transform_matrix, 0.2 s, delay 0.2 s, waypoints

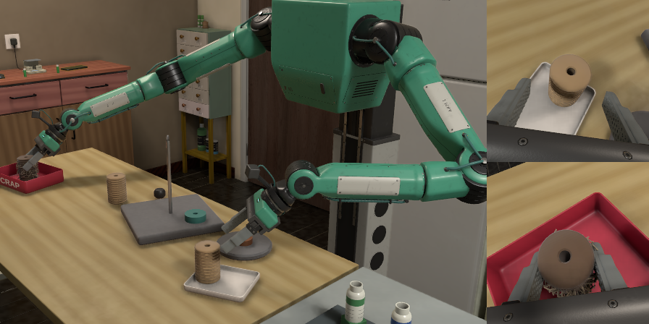R 784 -641 62, 76 -8 -65, -11 -99 0, 51. L 585 268 109, 63 -43 -64, -56 -83 1, 82. Base. Camera 1204 1216 659, -54 -78 -32, -82 57 0
right matrix: 0.641 -0.111 0.759 0.784 -0.074 -0.994 -0.083 -0.641 0.764 -0.004 -0.646 0.062; gripper: 0.051
left matrix: 0.540 -0.555 0.632 0.585 -0.351 -0.831 -0.431 0.268 0.765 0.011 -0.644 0.109; gripper: 0.082
base: 0.000 0.000 0.000

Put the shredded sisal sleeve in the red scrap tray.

right matrix: 0.645 -0.110 0.756 0.784 -0.075 -0.994 -0.080 -0.641 0.760 -0.005 -0.650 0.061; gripper: 0.082
left matrix: 0.537 -0.562 0.629 0.592 -0.354 -0.827 -0.438 0.262 0.766 0.013 -0.643 0.101; gripper: 0.079
base: 0.000 -0.001 0.000
